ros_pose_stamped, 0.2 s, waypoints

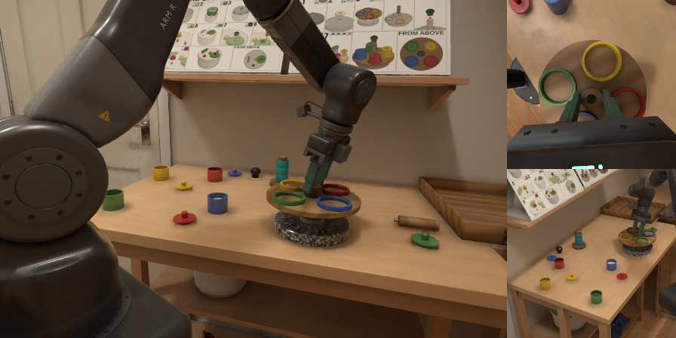R 551 -86 968, 0 28 -96, 100 -1 -1, 38. Base. Camera -36 -376 1168, 76 60 -25, 62 -78 3
pose: {position: {x: 0.5514, y: -0.0864, z: 0.9683}, orientation: {x: -0.705, y: -0.695, z: -0.098, w: 0.100}}
gripper: {position: 0.0383}
base: {forward: 0.0000, left: 0.0000, turn_left: 0.000}

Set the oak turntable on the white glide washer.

pose: {position: {x: 0.5509, y: -0.0868, z: 0.9486}, orientation: {x: -0.709, y: -0.691, z: -0.099, w: 0.099}}
gripper: {position: 0.0283}
base: {forward: -0.0002, left: 0.0000, turn_left: 0.000}
